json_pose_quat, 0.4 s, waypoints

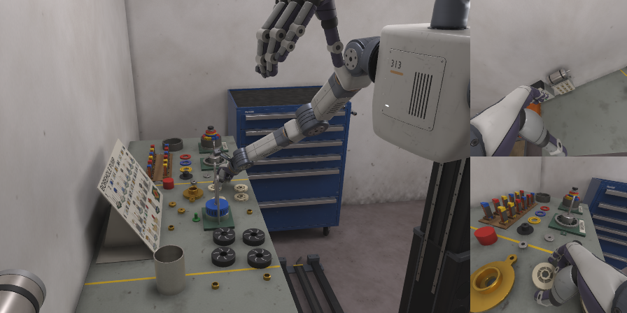R 326 -776 814, 46 -13 -88, -28 -96 0, 44, tips 16 6 125, 15 87 126, 6 43 74, -10 40 66, -22 39 60. L 530 192 1496, 0 0 -100, -100 0 0, 96, tips 15 12 123, 21 -106 124, 4 -106 125, -13 -107 122, -28 -104 102. Base. Camera 823 665 1589, -35 -85 -39, -92 38 -1
{"right": {"position": [0.326, -0.776, 0.814], "rotation": [0.035, 0.960, -0.137, 0.242], "gripper": 0.044, "thumb": [0.016, 0.006, 0.125], "index": [0.015, 0.087, 0.126], "middle": [0.006, 0.043, 0.074], "ring": [-0.010, 0.040, 0.066], "little": [-0.022, 0.039, 0.060]}, "left": {"position": [0.530, 0.192, 1.496], "rotation": [0.001, 0.708, -0.707, 0.001], "gripper": 0.096, "thumb": [0.015, 0.012, 0.123], "index": [0.021, -0.106, 0.124], "middle": [0.004, -0.106, 0.125], "ring": [-0.013, -0.107, 0.122], "little": [-0.028, -0.104, 0.102]}, "base": [0.000, 0.000, 0.000]}

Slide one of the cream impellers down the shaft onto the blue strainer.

{"right": {"position": [0.325, -0.776, 0.812], "rotation": [0.036, 0.960, -0.138, 0.240], "gripper": 0.019, "thumb": [0.016, 0.026, 0.123], "index": [0.016, 0.069, 0.124], "middle": [0.006, 0.043, 0.070], "ring": [-0.010, 0.040, 0.062], "little": [-0.020, 0.039, 0.055]}, "left": {"position": [0.530, 0.191, 1.496]}}
